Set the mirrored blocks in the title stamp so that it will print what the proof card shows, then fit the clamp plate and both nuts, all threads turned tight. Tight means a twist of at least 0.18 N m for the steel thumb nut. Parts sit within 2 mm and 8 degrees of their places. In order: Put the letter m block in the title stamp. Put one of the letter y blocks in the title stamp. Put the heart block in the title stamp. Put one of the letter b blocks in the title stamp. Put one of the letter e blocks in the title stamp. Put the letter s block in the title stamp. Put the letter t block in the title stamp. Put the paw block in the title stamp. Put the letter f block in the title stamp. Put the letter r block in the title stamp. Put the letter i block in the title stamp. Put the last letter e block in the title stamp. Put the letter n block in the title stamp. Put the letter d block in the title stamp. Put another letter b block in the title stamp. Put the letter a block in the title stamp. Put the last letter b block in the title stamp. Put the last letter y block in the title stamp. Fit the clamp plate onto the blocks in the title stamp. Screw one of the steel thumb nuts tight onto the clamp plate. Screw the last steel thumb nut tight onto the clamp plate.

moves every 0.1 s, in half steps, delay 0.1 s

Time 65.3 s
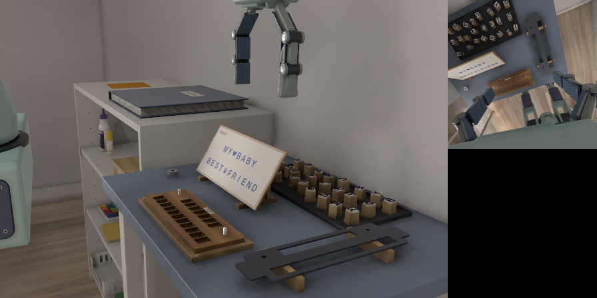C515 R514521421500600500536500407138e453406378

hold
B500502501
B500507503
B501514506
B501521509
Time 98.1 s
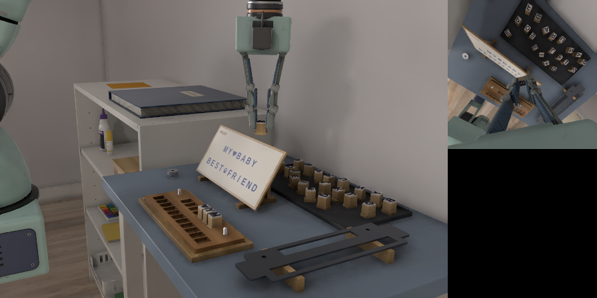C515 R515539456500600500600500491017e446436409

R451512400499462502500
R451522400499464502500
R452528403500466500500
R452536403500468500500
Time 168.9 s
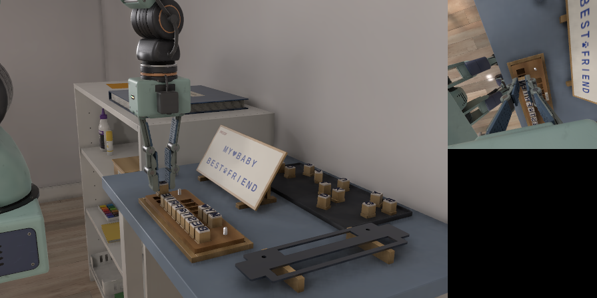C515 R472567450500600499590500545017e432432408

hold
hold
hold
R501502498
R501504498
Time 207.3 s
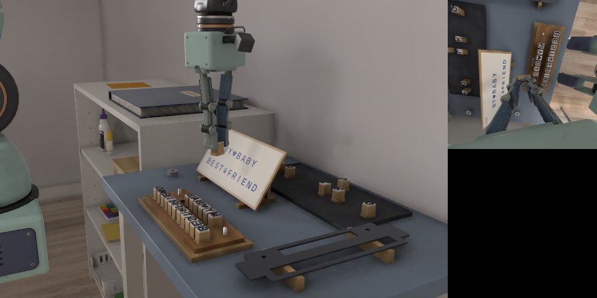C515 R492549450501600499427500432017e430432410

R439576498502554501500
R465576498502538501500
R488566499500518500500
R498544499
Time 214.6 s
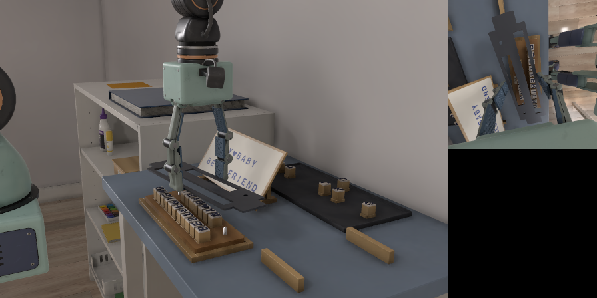C515 R488559433501600500414500449075e429431406

R491544506499510502500
R497524501
R500508500
R501502498
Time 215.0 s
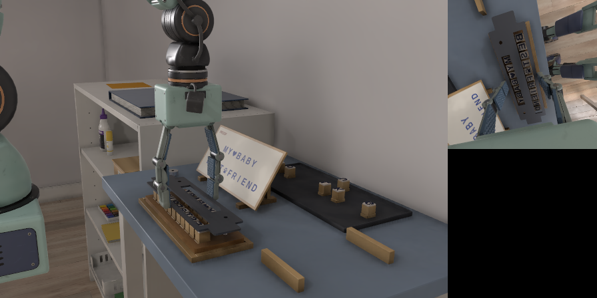C515 R486567434500600499411499455075e433432409

hold
R500500500
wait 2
R500500500
R500504500
R500506500498502499500
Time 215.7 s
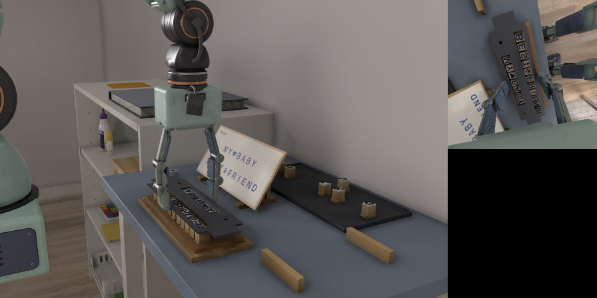C515 R486567434500600499411500455075e434432410

R500506500
R500506500
R500508500
R500506500
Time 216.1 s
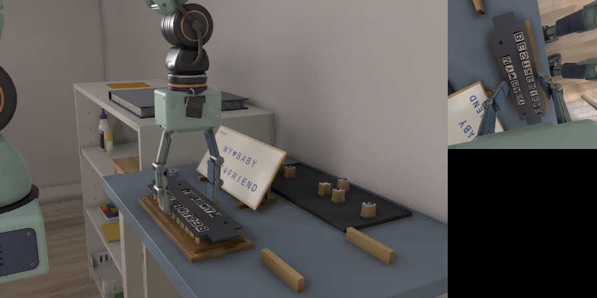C515 R486569434500600499410500456075e435433410

R500504500
hold
hold
hold
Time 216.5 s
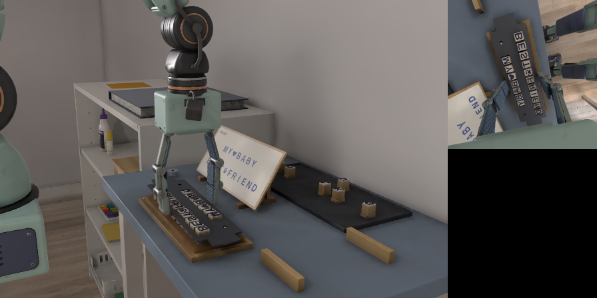C515 R486569434500600499410500456075e435433410

R500504500
R500508500
R501510498
R501510498
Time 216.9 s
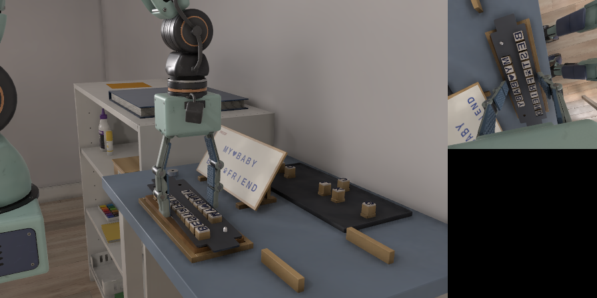C515 R486571434500600499410499456075e436433411

R500510500
R500512500
hold
hold
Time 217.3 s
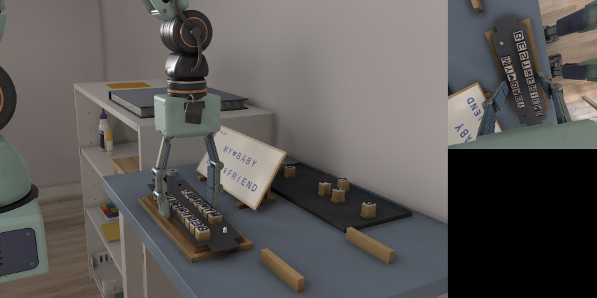C515 R486571434500600498410500456075e436433412

hold
R500500500497500498500
R499488502495500497500
R499482502495500497500
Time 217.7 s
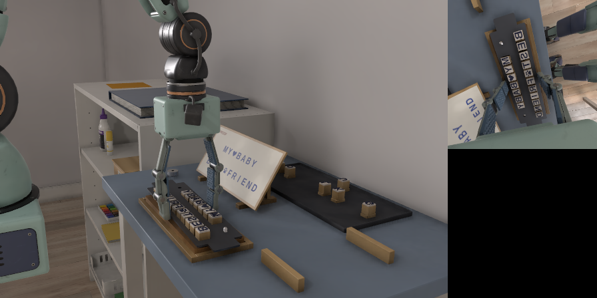C515 R486571434502600496410500456075e435433412

R502488501495500497500
R501494503
hold
hold
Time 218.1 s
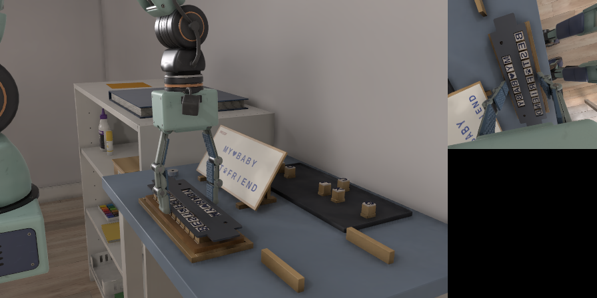C515 R486569435503600494410500456075e434433411

hold
R497502501496500499500
R497504501
R499504502497500498500
R501504498
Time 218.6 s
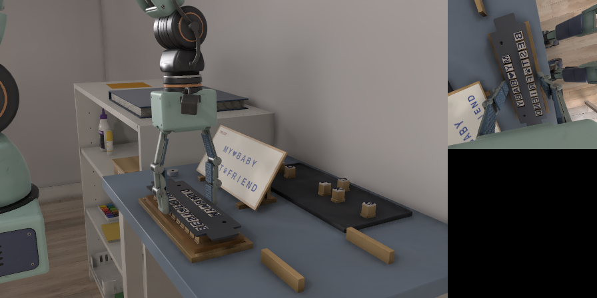C515 R485569435504600492410500456075e434433412

R501508498
R501510498
R500512500
R498514499
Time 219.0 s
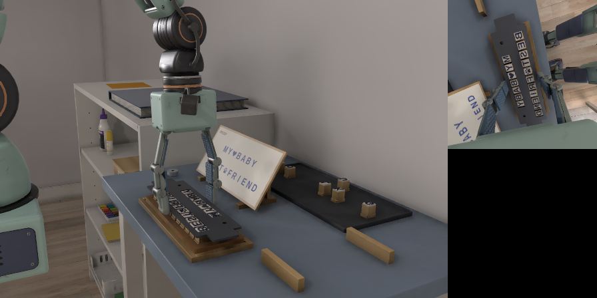C515 R486570435504600491410500456075e434433413

R498516499
R498518499
R498516499
hold
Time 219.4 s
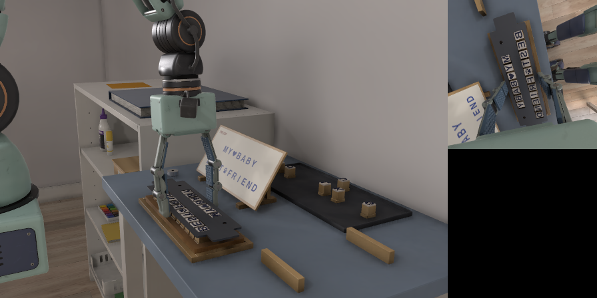C515 R486571435505600491410501456075e435433414

hold
R498504499
R498498499
R499498497
